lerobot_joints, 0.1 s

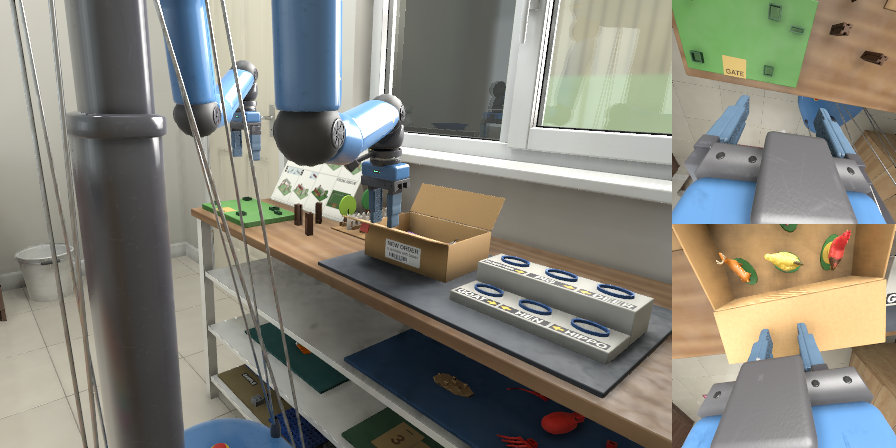R joints -25 -6 106 -1 -97 22, 386 -81 125, 7 0 -100, 5 -100 0, 38. L joints 41 2 113 0 -115 -41, 346 450 211, 0 0 -100, 0 -100 0, 94. Torso joints 768. Base. Camera -309 -744 372, 62 74 -26, 77 -64 3
{"right_j1.pos": -24.7, "right_j2.pos": -5.5, "right_j3.pos": 105.9, "right_j4.pos": -1.4, "right_j5.pos": -96.9, "right_j6.pos": 21.8, "right_grip.pos": 40, "left_j1.pos": 41.5, "left_j2.pos": 2.2, "left_j3.pos": 113.3, "left_j4.pos": 0.1, "left_j5.pos": -115.2, "left_j6.pos": -41.4, "left_grip.pos": 100, "t1.pos": 767.7, "forward.pos": 0.0, "left.pos": 0.0, "turn_left.pos": 0.0}

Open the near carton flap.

{"right_j1.pos": -24.2, "right_j2.pos": -4.9, "right_j3.pos": 105.6, "right_j4.pos": -1.2, "right_j5.pos": -97.2, "right_j6.pos": 21.3, "right_grip.pos": 40, "left_j1.pos": 41.4, "left_j2.pos": 2.2, "left_j3.pos": 113.2, "left_j4.pos": 0.0, "left_j5.pos": -115.2, "left_j6.pos": -41.4, "left_grip.pos": 100, "t1.pos": 767.7, "forward.pos": 0.0, "left.pos": -0.1, "turn_left.pos": 0.0}
